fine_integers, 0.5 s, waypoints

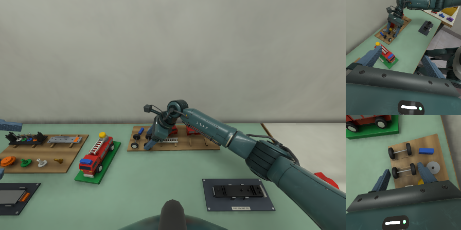R 515 105 36, 0 59 -80, 100 1 1, 74. L 290 335 278, 38 -73 -57, -90 -42 -6, 110. Base. Head 0 40. Camera 114 0 509, 77 0 -64, 0 -100 0
51548,10502,3560,-18466,-18696,-6150,7366,28972,33495,27809,20372,-13389,11215,11000,0,0,0,-16,6969

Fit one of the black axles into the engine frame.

51549,10501,3560,-18463,-18697,-6155,4566,28971,33494,27810,20372,-13390,11215,11000,-17,-8,0,6,6968
